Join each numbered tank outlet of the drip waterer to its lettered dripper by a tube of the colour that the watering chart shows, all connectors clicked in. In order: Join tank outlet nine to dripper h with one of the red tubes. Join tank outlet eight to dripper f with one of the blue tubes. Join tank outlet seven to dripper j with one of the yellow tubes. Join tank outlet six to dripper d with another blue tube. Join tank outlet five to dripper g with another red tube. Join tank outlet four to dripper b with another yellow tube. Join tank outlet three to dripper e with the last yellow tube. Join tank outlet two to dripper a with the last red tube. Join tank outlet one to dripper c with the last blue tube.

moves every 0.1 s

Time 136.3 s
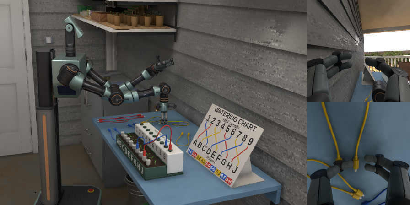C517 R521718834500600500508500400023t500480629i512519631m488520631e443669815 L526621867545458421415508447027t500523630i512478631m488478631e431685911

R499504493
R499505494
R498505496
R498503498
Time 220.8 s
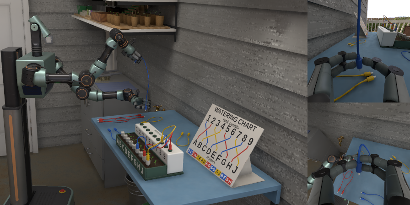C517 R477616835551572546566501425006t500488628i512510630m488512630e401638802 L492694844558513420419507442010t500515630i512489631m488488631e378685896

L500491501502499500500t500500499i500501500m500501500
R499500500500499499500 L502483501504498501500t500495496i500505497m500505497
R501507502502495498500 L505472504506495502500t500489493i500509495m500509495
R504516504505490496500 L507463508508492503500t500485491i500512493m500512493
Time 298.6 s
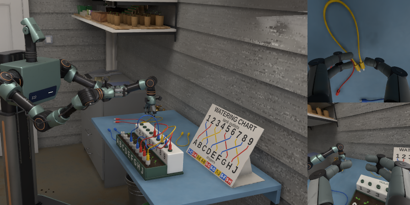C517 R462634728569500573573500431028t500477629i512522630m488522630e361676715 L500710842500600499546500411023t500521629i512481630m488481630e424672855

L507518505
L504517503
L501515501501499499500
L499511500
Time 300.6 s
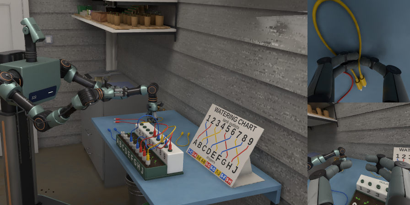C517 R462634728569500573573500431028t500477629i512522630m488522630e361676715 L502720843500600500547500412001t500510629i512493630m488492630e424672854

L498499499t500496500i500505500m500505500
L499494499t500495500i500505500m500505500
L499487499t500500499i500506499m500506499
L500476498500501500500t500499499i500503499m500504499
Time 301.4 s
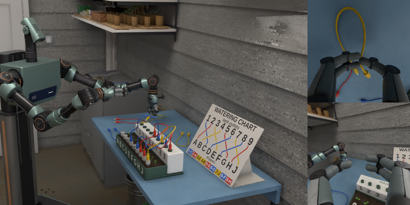C517 R462634729569500573573500431028t500477629i512522630m488522630e361676715 L504705840502600497542496409000t500509630i512496631m488495631e427667852

L507458478495508496500t500493496
L507458478496509495500
L506458478495509495500
L506457478495509494500
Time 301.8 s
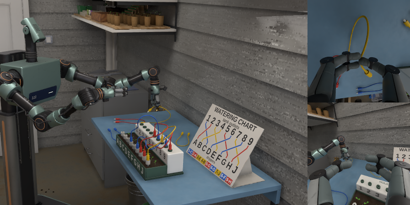C517 R463634728569500573573500431028t500477629i512522630m488522630e361676715 L508688831508599490530488405000t500508630i512496631m488495631e430659848

L505457478495509494500
L503459479496509494500
L503458478496509494500
L502457478497509493500
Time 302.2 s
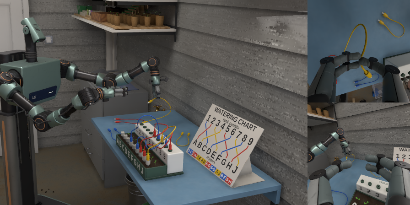C517 R463634728569500573573500431028t500477629i512522630m488522630e361676715 L510671822514597482517480403000t500508630i512496631m488495631e432651843

L501457478497508493500
L500457477497508493500
L500457478497508492500
L498458478497508492500
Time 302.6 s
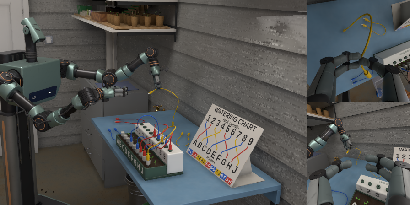C517 R463634728569500573573500431028t500477629i512522630m488522630e361676715 L511654812521595476503475403000t500508630i512496631m488495631e433642838

L497458479498507492500
L496458478498507492500
L495457478498507492500
L494458479498506492500
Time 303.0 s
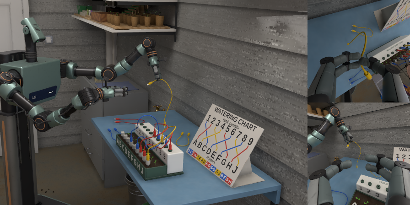C517 R463634728569500573573500431028t500477629i512522630m488522630e361676715 L511637803529591470490472404000t500508630i512496631m488495631e433634833

L493457478498506491500
L492459478499507491500
L490458477499507491500
L488460478499507492500
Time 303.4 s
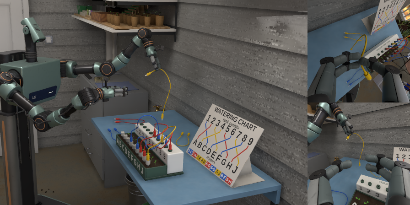C517 R463634728569500573573500431028t500477629i512522630m488522630e361676715 L508620794537586465478472407000t500508630i512496631m488495631e431625828

L487460478499508491500
L485460477499508491500
L483461477499508492500
L482463476500509492500
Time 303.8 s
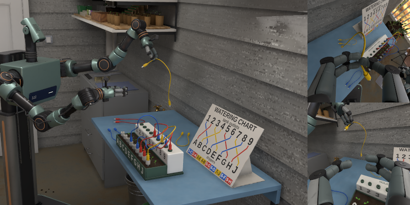C517 R463634728569500573573500431028t500477629i512522630m488522630e361676715 L503604785542581460464474410000t500508630i512496631m488495631e429617823

L481464476500509491500
L479465476500509491500
L478465476500509492500
L477465476500510492500
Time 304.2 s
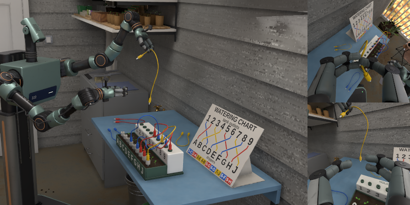C517 R463634728569500573573500431028t500477629i512522630m488522630e361676715 L495590775546576454450480416000t500508630i512496631m488495631e425610818

L475467476500510491500
L474468476500510491500
L473468476500510491500
L471469476501510491500
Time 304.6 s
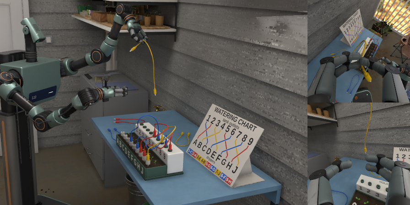C517 R463634728569500573573500431028t500477629i512522630m488522630e361676715 L485576765548570448437487424000t500508630i512496631m488495631e420603813

L471471478501509491500
L471472480501509492500
L474475483501508492500
L478480487501506494500
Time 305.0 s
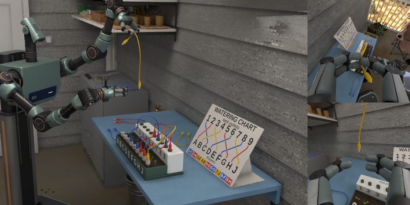C517 R462634728569500573573500431028t500477629i512522630m488522630e361676715 L474565756550565443427496432000t500508630i512496630m488495631e415598809

L484487490500505496500
L491493495500503498500
hold
hold
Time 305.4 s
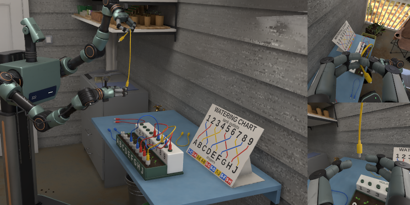C517 R462634728569500573573500431028t500477629i512522630m488522630e361676715 L470562753550563441423500436000t500508630i512496630m488495631e413596808

hold
hold
hold
L498499502
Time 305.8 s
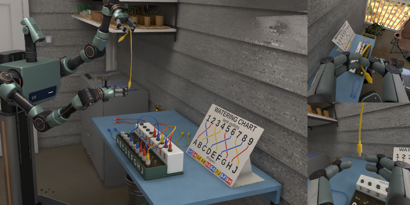C517 R462634728569500573573500431028t500477629i512522630m488522630e361676715 L470562753549563441423500436000t500508630i512496630m488495631e413596808

L498499503
hold
hold
hold
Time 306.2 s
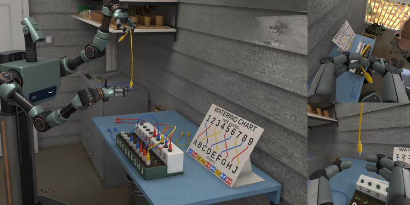C517 R462634728569500573573500431028t500477629i512522630m488522630e361676715 L470562754549563441423500436000t500508630i512496630m488495631e414596808

hold
hold
hold
hold
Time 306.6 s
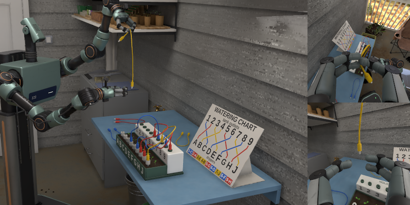C517 R462634728569500573573500431028t500477629i512522630m488522630e361676715 L470562754549564441423500436000t500508630i512496630m488495631e414596808

hold
hold
hold
hold
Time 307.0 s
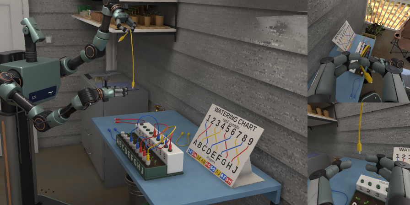C517 R462634728569500573573500431028t500477629i512522630m488522630e361676715 L470562754549563441423500436000t500508630i512496630m488495631e414596808

hold
hold
hold
hold
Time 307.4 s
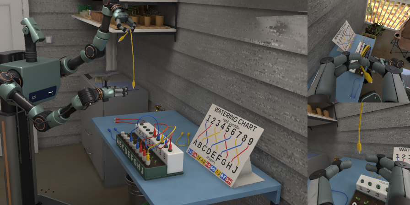C517 R462634728569500573573500431028t500477629i512522630m488522630e361676715 L470562754549563441423500436000t500508630i512496630m488495631e414596808

hold
hold
hold
hold
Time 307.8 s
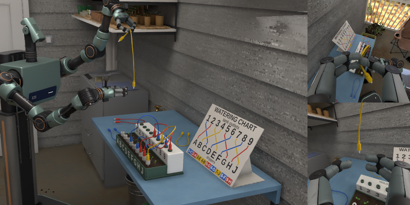C517 R462634728569500573573500431028t500477629i512522630m488522630e361676715 L470562754549563441423500436000t500508630i512496630m488495631e414596808

hold
hold
hold
hold
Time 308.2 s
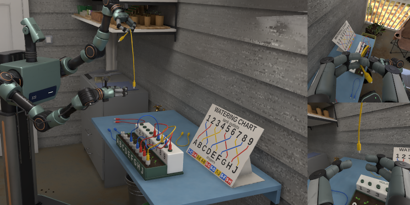C517 R462634728569500573573500431028t500477629i512522630m488522630e361676715 L470562754549563441423500436000t500508630i512496630m488495631e414596808

hold
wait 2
R503497505499500499500
R507494510498501499500
R513490516496501498500
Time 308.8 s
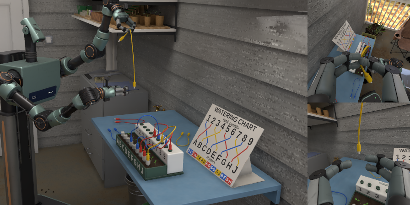C517 R464633730569500572572498431028t500477629i512522630m488522630e363675717 L470562753549564441423500436000t500508630i512496630m488495631e414596808

R517488520495502497500
R520489524495502497500
R521492524497501498500
R518495520498501499500
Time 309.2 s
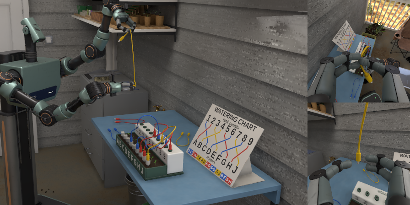C517 R473629739570502571571492430028t500477629i512522630m488522630e368669722 L470562754549563441423500436000t500508630i512496630m488495631e414596808

R513498516
R509499511
R506499508
R502499505
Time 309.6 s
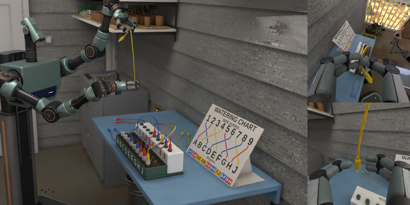C517 R478629743571502571571491430028t500477629i512522630m488522630e371666726 L470562754549563441423500436000t500508630i512496630m488495631e414596808

hold
hold
hold
R500499502t500505500i500495500m500495500 Lt500491494i500507496m500507496
R501500504501499499500 Lt500486490i500511493m500511493
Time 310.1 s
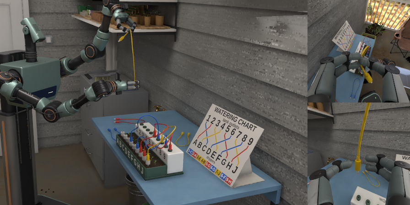C517 R478629744571503571570491430026t500478629i512521630m488521630e371666726 L470562754549563441423500436000t500508630i512496630m488495631e414596808

Ri500495500
Rt500503500i500495500m500495500 Lm500511493
Ri500495500 Lt500486490
Rt500503500i500495500m500496500
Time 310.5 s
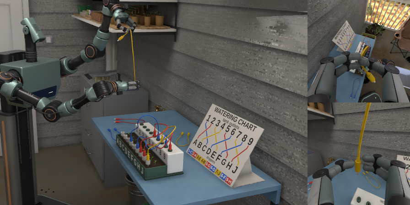C517 R479629745570501571571491430015t500483630i512514630m488515630e371666726 L470562754549563441423499436000t500507630i512496630m488497630e414596808

Rt500503500i500495500m500495500 Li500512493
Rt500504500i500495500
Rt500499500i500495500m500495500
Rt500502498i500499499m500499499
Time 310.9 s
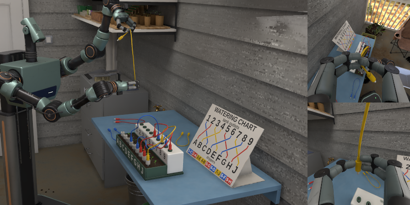C517 R479629745570501571571491430009t500485630i512510631m488511631e371666726 L470562754549563441423499436000t500507630i512496630m488497630e414596808

Rt500509494i500494496m500494496
Rt500514492i500490494m500490494
Rt500514492i500489494m500489494
hold
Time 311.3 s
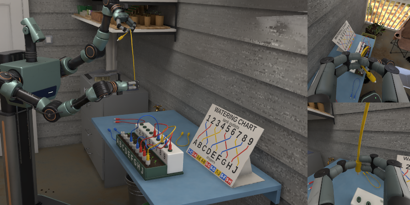C517 R479629745570501571571491430006t500487629i512509630m488511630e371666726 L470562754549563441423499436000t500507630i512496630m488497630e414596808

Rt500513492 Li500511493
Lt500493493i500505496m500503496
Rm500489494 Lt500506499i500492499m500491499
Lt500514500i500485500m500483500
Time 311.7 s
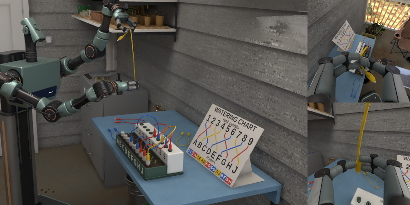C517 R479629745570501571571491430006t500487629i512509630m488511630e371666726 L470562754549563441423499436000t500510628i512493629m488493629e414596808

Lt500516501i500483501m500483501
Lm500488501
Lt500504500
Lm500498500
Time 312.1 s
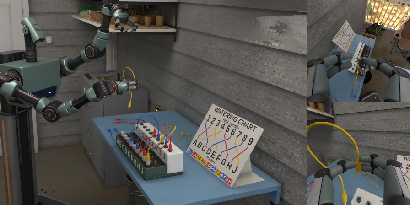C517 R479629745570501571571491430006t500487629i512508630m488511630e371666726 L470562754549563441423499436028t500523629i512478630m488478630e414596808

hold
hold
hold
hold
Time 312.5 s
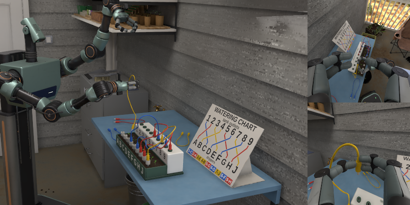C517 R479630745570501571571491430006t500487629i512508630m488511630e371666726 L470562754549563441423499436028t500523629i512478630m488478630e414596808

R499498501 L498498501
R499493501 L495490504
R499488501 L495484508499501499500
R498480502 L508492514494507499500
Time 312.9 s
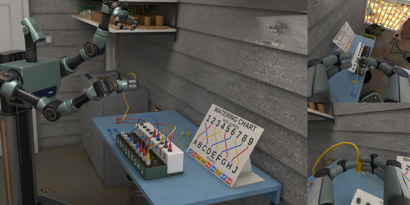C517 R479627745570501571571491430006t500487629i512508630m488511630e371665726 L469558755549563439422499437028t500523629i512478630m488478630e413593810

R498472504498499501500 L525508518488513498500
R501464513495497505500 L536527521484516497500
R502459521493496510500 L534538521485516496500
R497452525490496513500 L525545519486516494500
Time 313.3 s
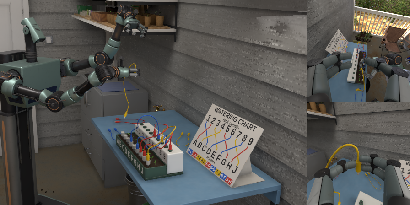C517 R480612751566513574575493434006t500487629i512508630m488511630e376652725 L483569762536546419411492456028t500523629i512478630m488478630e425609819

R491450522488499514500 L513545516488515492500
R486444514488504513500 L504548512489514492500
R484439506489509512500 L499551509490514492500
R483438500491514512500 L497555508491513493500
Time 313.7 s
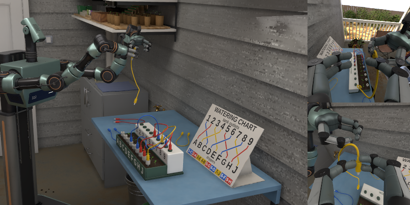C517 R475590756567536565571496429006t500487629i512508630m488511630e378625727 L485589767523530407403497475028t500523629i512478630m488478630e432637831

R483439497493518511500 L496557508492511494500
R484446497494520510500 L495560511493509495500
R484454497495521509500 L494560514493507496500
R486466498497519507500 L493560517494504498500
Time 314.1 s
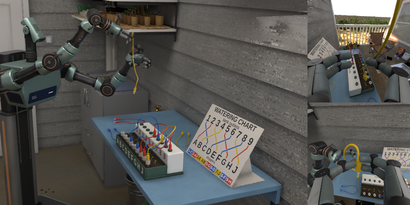C517 R470570754575551542549499413006t500487629i512508630m488511630e372600732 L483614772514518403401502486028t500523629i512478630m488478630e429662846

R489477498498514504500 L491559518496502499500
R493489498499508502500 L488557517497502500500
L487551515498502501500
R498500498 L487539511
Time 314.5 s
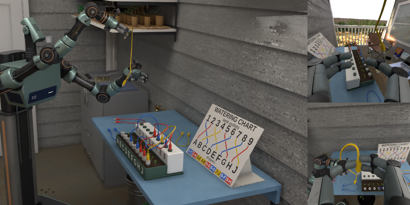C517 R468566754578554533540500408006t500487629i512508630m488511630e368593735 L479636779512515402401501488028t500523629i512478630m488478630e419678863

L488528508499501501500
L492513504
hold
hold
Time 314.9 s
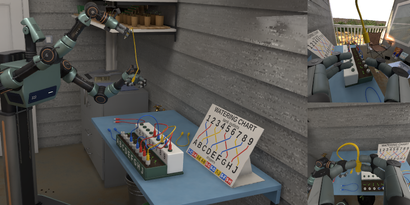C517 R468566754578553534540500408006t500487629i512508630m488511630e368593735 L477642781512514402401500488028t500523629i512478630m488478630e414681869

hold
hold
hold
L498498498
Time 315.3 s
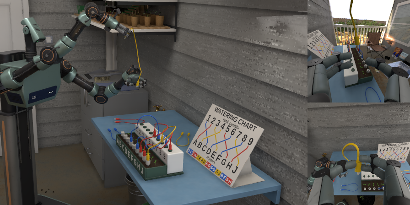C517 R468566754578553534540500408006t500487629i512508630m488511630e368593735 L477642781511514402401500488028t500523629i512478630m488478630e414681869

R496500499
hold
hold
hold
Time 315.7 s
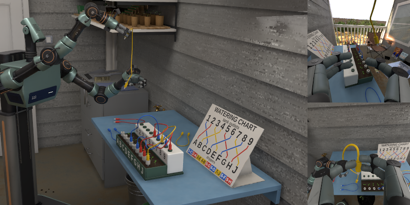C517 R468566753578553534540500408006t500487629i512508630m488511630e369594735 L477641780511514402401500488028t500523629i512478630m488478630e415681869

hold
hold
hold
hold
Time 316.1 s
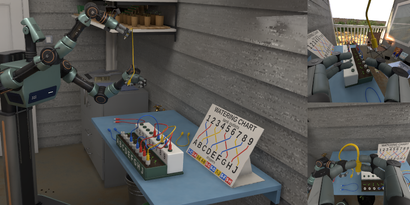C517 R468566753578553534540500408006t500487629i512508630m488511630e369594735 L477641781511514402401500488028t500523629i512478630m488478630e415681869

hold
hold
hold
hold
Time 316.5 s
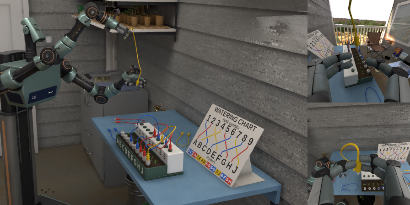C517 R468566753578553534540500408006t500487629i512508630m488511630e369594735 L477641781511514402401500488028t500523629i512478630m488478630e415681869

hold
hold
hold
hold
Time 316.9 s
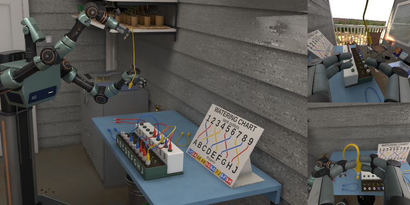C517 R468566753578553534540500408006t500487629i512508630m488511630e369594735 L477641781511514402401500488028t500523629i512478630m488478630e415681869

hold
hold
hold
hold
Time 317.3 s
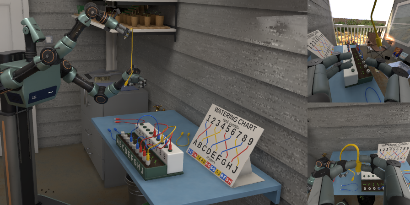C517 R468566753578553534540500408006t500487629i512508630m488511630e369594735 L477641781511514402401500488028t500523629i512478630m488478630e415681869

hold
hold
hold
hold
